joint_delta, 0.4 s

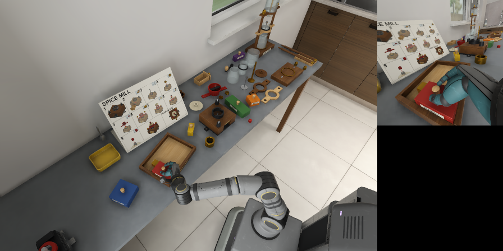R joints 5 17 35 88 107 -69 -21, 594 68 917, 80 3 -60, 2 -100 -2, 15, tips 12 20 105, 13 58 105, 6 36 62. Torso joints 293. Base. Camera 265 439 1856, 29 -55 -79, -89 -45 -1

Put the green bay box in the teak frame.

R487460517436548423421503t500498500i500502500m500500500 B500500500
